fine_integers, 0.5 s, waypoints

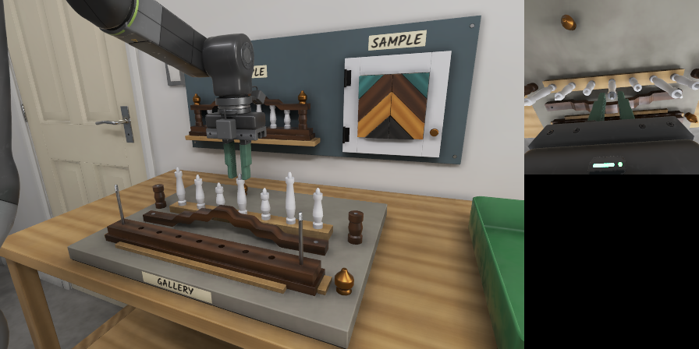R 490 -238 140, 0 0 -100, -40 -92 0, 22. Camera -130 -328 327, 95 7 -30, 5 -100 -5
49017,-23791,14034,-30739,6378,15,2176

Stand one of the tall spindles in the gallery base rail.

48990,-23930,13992,-30740,6376,24,0
